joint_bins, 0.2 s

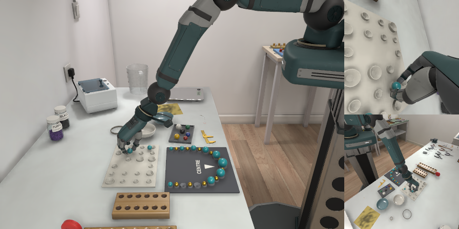R joints -30 73 79 -10 -30, 616 322 25, 21 -23 -95, 59 81 -7, 7, tips 15 31 125, 15 63 126, 6 43 74. Torso joints 769. Camera 172 1036 570, 33 -83 -44, -93 -36 -1

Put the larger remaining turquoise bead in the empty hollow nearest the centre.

128 128 128 128 128 0 128 129 128 129 125 128 128 128 127 128
